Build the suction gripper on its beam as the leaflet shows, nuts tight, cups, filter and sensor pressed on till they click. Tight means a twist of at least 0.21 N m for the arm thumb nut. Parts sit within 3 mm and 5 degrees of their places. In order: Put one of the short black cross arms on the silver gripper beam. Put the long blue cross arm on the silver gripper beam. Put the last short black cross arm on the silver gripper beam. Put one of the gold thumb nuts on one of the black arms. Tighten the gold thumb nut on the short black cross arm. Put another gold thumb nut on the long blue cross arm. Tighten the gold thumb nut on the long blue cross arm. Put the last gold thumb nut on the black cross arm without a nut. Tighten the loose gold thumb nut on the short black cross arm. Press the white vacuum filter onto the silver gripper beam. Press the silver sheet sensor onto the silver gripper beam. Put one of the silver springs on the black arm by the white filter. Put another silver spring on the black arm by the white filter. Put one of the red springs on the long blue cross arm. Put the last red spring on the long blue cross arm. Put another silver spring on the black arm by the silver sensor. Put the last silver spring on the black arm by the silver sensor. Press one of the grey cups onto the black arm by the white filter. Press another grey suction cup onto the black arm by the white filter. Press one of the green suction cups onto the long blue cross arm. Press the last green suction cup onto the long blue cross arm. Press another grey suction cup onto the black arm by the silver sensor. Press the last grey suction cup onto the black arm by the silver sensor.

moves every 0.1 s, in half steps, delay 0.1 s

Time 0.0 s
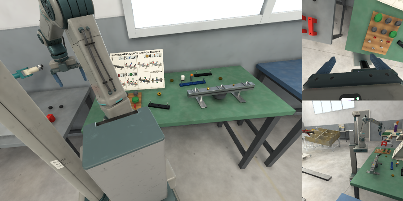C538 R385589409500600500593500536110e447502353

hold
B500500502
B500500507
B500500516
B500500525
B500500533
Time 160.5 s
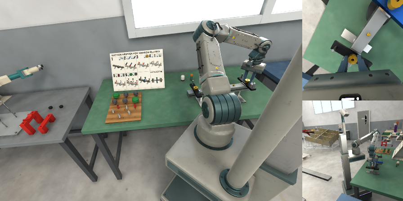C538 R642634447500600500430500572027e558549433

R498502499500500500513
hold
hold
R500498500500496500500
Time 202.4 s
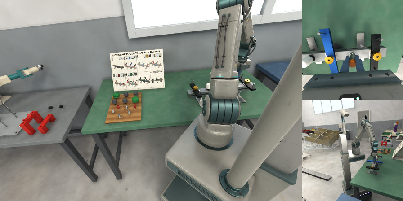C538 R620628447500600500599500511017e568515400

R501504489
R503504490
R502508496
R500512500
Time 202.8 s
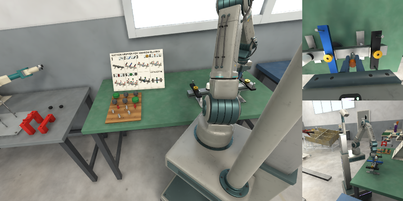C538 R620630445501600500599499511017e568515400

R500512500
R500510500
R500510500
R500512500
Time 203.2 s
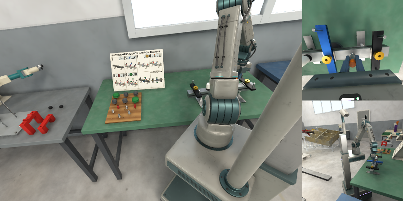C538 R620632445500600500599500511017e569516401

R500512500
R500512500
R500516500500500500500
R499500502
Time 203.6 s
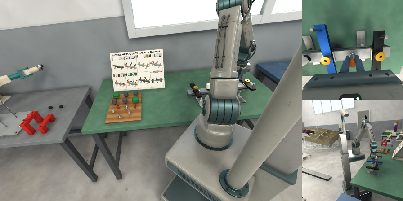C538 R620633445500600500599500511017e569517402

hold
R500500500
hold
hold
hold
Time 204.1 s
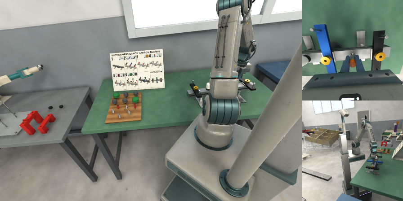C538 R620633445500600500599500511017e569517402

R500498500
R500496500
hold
hold
hold
R500500500
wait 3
R500500500500500500515
hold
hold
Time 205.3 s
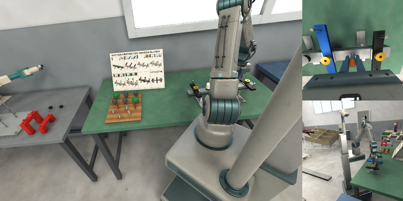C538 R620633445500600500599500511032e569517402

hold
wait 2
R500478500
R498454499
R494432499
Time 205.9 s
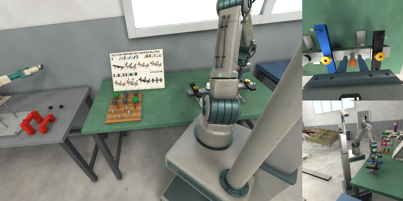C538 R620632445500600500599500511032e569516401

R484424501
R451432504
R415452504
R386476505
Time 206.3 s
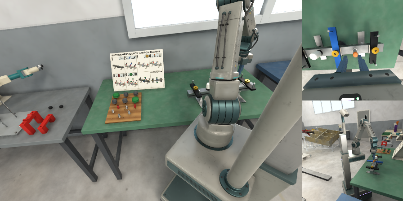C538 R615617445500600500599500511032e564510392

R375494504
R370506504
R369512502
R370516500
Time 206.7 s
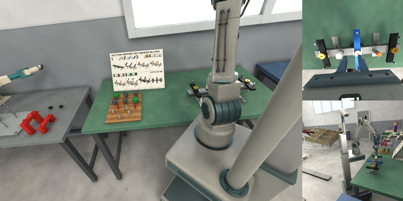C538 R589614446500600500599500511032e555505382

R371518498
R370518496
R369518493
R371518494
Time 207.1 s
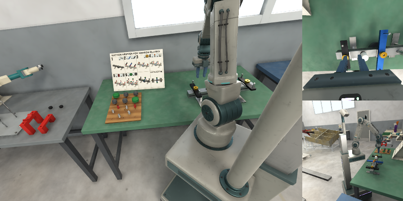C538 R561618446500600500599500510032e548504378

R372516492
R371518489
R370518487
R370518487
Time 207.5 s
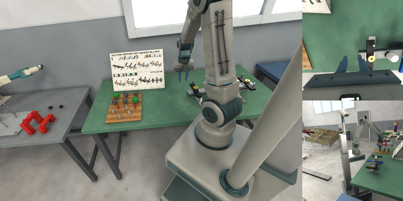C538 R533622444501600500599499510032e540505378

R371516485
R373516481
R373518481
R372518479
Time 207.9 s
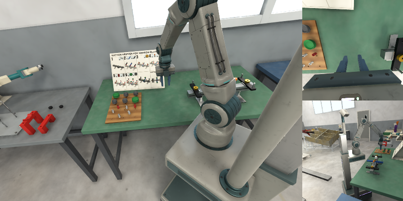C538 R506626441501600500599499510032e529508379

R373518477
R374518475
R374518475
R373518472
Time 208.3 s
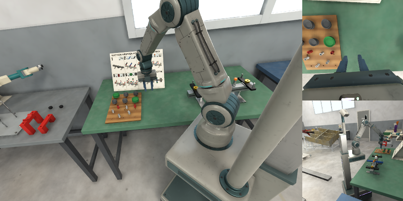C538 R478630436501600500599499510032e516514381

R374516470
R377516470
R377518468
R377520465
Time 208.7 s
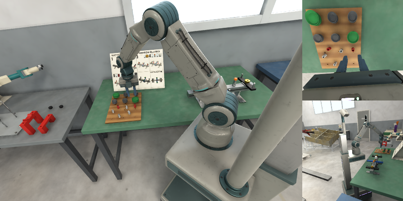C538 R451633430501600500599499510032e501523380

R381524465
R397532469
R419538475
R448538483
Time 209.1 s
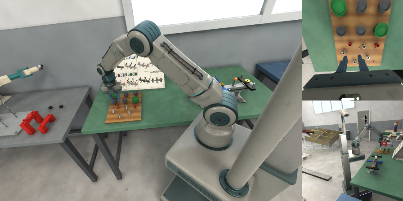C538 R426639423501600500599499511032e487535378

R472532493
R490518497
R498506499
hold
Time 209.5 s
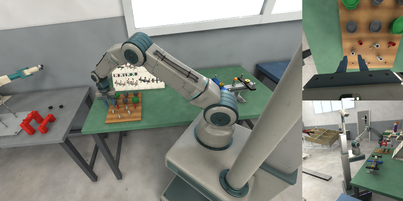C538 R418646420501600500599499510032e481542378

hold
hold
R501512503
R503524504
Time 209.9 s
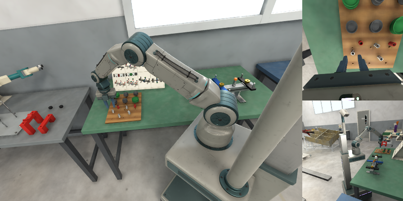C538 R418646420500600500599500511032e481542378

R503536504
R501540503
R500536500
R500528500
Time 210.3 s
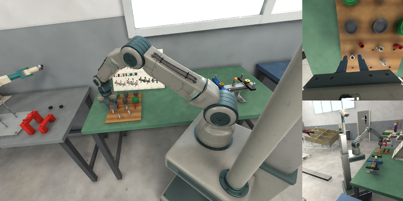C538 R418653421500600500599500511032e480545380

R502514501
R502504501
hold
hold
R500500500500500500468
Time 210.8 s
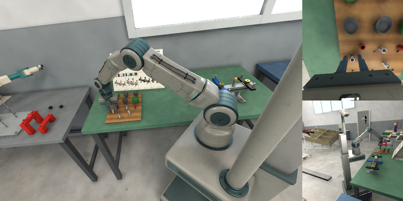C538 R419656421500600500599500511032e479547380

hold
hold
hold
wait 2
R500480500
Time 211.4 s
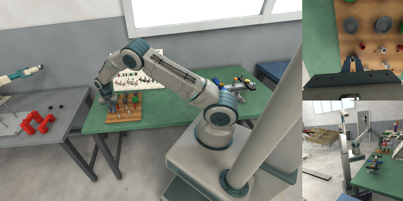C538 R419656421500600500599500511014e478547380

R504458502
R521436506500498500500
R546428512500496500500
R577432521500494500500e555430492
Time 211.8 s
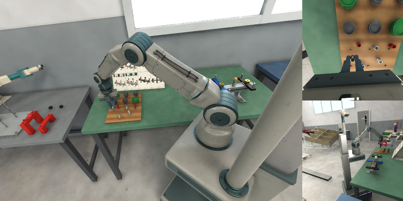C538 R421646422500600500599500512014e482542379

R604446525500490500500
R615460529498488499500
R621468531499488497500
R621476531501488498500
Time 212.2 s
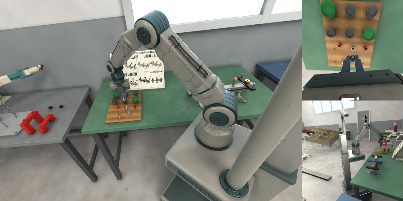C538 R444635427500600500598500519014e495527379

R621480531500486500500
R623482532498484499500
R623484532499484497500
R621484531501484498500
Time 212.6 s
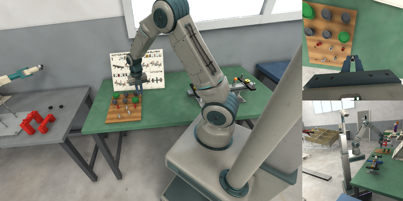C538 R470631434500600500596500530014e511517381

R621482531501484498500
R623482532500484500500
R623482532500484500500
R621482531499486497500
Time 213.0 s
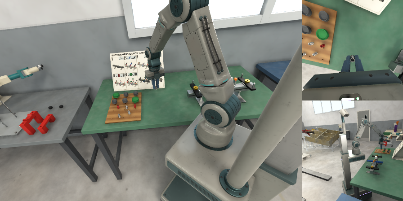C538 R496627440499600500591501541014e525511382

R622482530499486497500
R621482531500486500500
R623482530500486500500
R621482531501488498500
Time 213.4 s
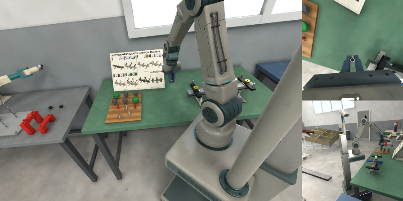C538 R523623447499600500586501551014e537507382

R617484530501488498500
R605486528501490498500
R591492523500494500500
R564504516498496499500
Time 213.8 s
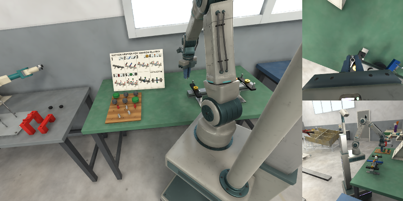C538 R547620453500600500582500557014e545507383

R537512512
R515510505501498498500
hold
hold
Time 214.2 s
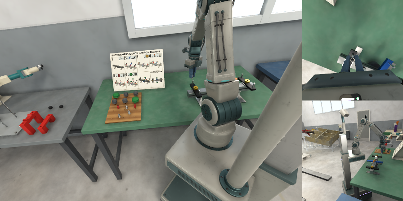C538 R554622455500600500581500559014e547508387

R500500500
hold
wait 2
R501500498
R503502495
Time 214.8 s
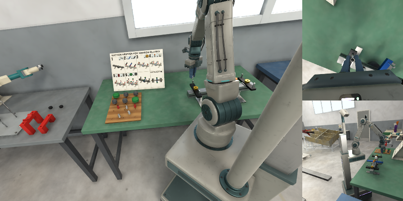C538 R554622455500600500581500559014e547508387

R506502492
R508504493
R508506493
R504508496
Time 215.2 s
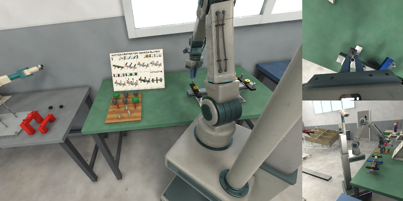C538 R555623454500600500581500559014e548507386

R501510498
R500512500
R500512500
R500510500
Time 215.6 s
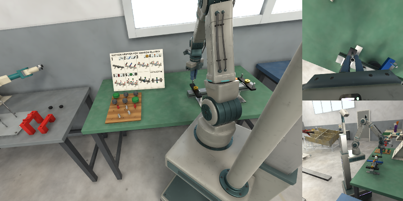C538 R555625453500600500581500559014e548508387

R500510500
R500512500
R500512500
R500512500
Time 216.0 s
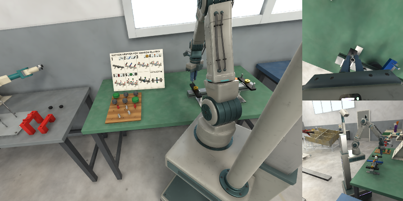C538 R555627453500600500581500559014e547509389

R500512500
R500510500
R500510500
R500512500
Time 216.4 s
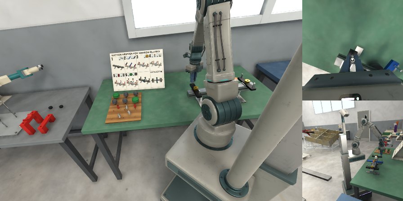C538 R555630453500600500581500559014e547509390

R500512500
R500512500
R501510498
R500510500
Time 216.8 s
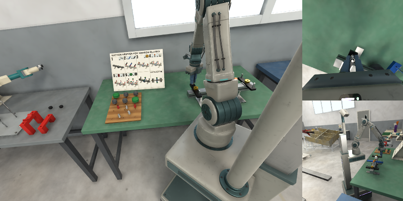C538 R555632453500600500581500559014e547510392

R500512500
R500512500
R500500500
hold
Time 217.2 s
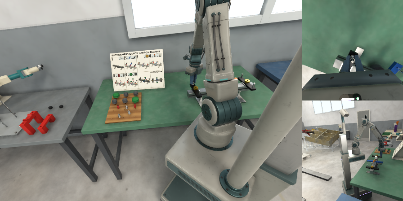C538 R555633453500600500581500559014e547511393

hold
hold
hold
hold
R500500500500500500516
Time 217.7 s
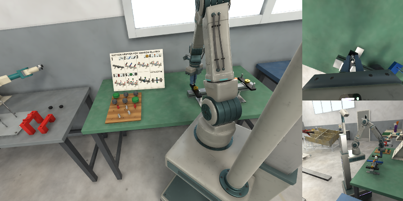C538 R555633453500600500581500559014e547511393

hold
hold
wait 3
R500482500
R498462499
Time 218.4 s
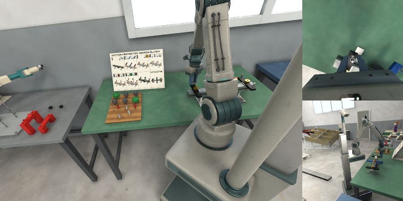C538 R555633453500600500581500559030e547511393

R489444495
R472438488
R439450479
R406470469
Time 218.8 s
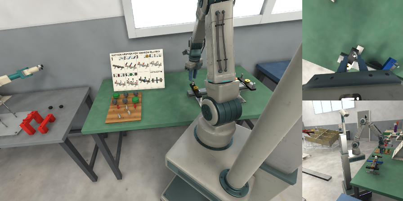C538 R553623452500600500581500559030e547507385

R387490462
R385504458
R385514458
R382520459
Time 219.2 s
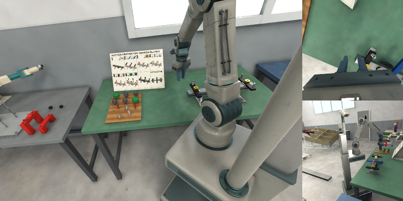C538 R534619445501600500581499559030e543505377

R382524459
R384524460
R384522460
R383522457
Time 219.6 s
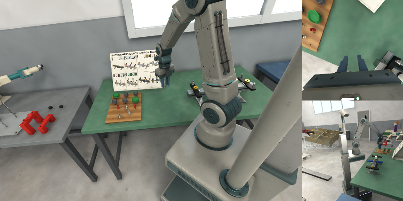C538 R508623437501600500581499559030e535506377

R383522457
R385522458
R384522460
R384522460
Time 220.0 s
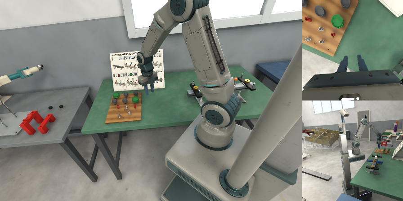C538 R480629426501600500581499559030e522510378

R384522460
R385522458
R386526459
R390530461501500503500
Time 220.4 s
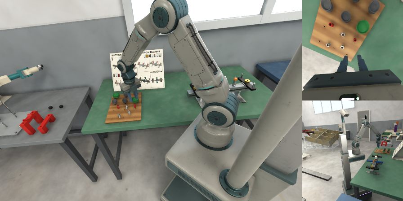C538 R458633419501600500581499559030e508517378

R405536466
R426538474
R454538484
R479534494
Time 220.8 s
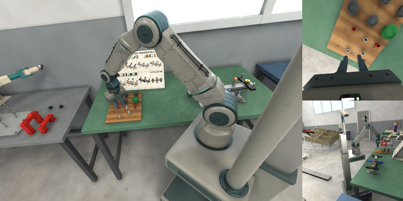C538 R434641410501600500581499559030e494527377

R492518498
hold
R500500500
R502500501
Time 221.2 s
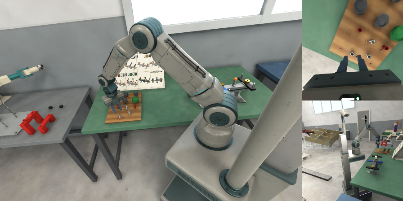C538 R431646409500600500581500559030e491530377

hold
hold
hold
R500510500
R498524499
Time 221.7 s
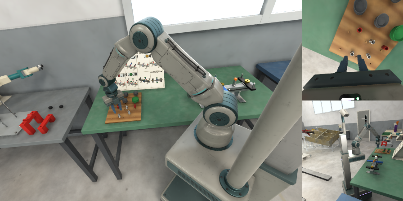C538 R431646409500600500581500559030e491530377

R498536499
R498540499
R500534500
R500526500
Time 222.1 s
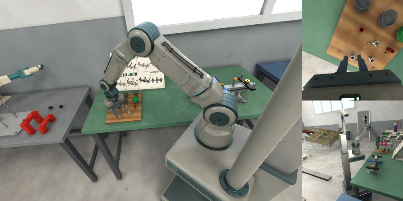C538 R431653409500600500581500559030e488534378

R500514500
hold
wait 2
R500498500500500500470
hold
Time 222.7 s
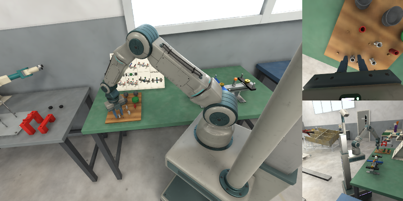C538 R431656409500600500581500559030e487536379

hold
hold
hold
hold
R502482501
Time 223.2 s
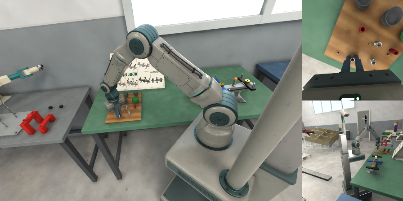C538 R431656409500600500581500559014e487536379

R504460500
R523438503
R548426506
R580430511
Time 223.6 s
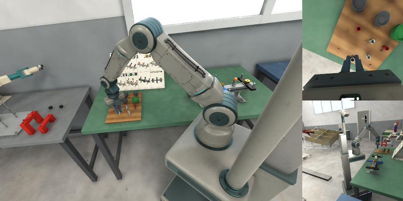C538 R434646410500600501581500559014e491531378

R605444514498500499500
R619460517
R623468517
R626474516
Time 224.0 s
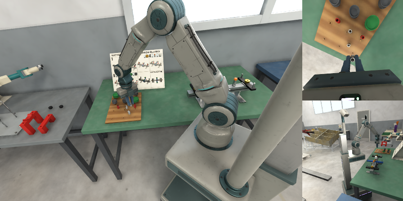C538 R457635413499600500581501559014e507517376

R626478516
R626482516
R625482518
R625480518
